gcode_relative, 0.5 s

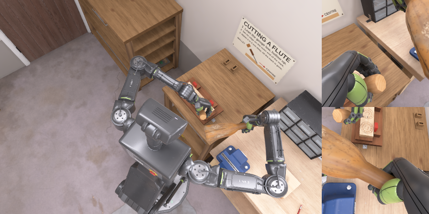R 402 -307 1076, -40 -17 -90, 64 65 -41, 0, tips 14 49 120, 21 45 123, 4 44 123, -12 47 122, -27 48 108. L 374 -80 1026, -32 -31 -90, -82 57 10, 26, tips -13 -26 119, 22 -63 124, 5 -70 126, -10 -76 122, -27 -68 109. Base. Camera -173 -203 2278, 33 26 -91, 59 -81 -2

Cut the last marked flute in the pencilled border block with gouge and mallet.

T1 M100 (thumb) -0.1 -0.8 1.0
T1 M100 (index) -0.1 -0.7 -0.9
T2 G91 G1 X-23.0 Y-21.9 Z-16.9 A2.0 B-8.2 C-18.8 S10.8
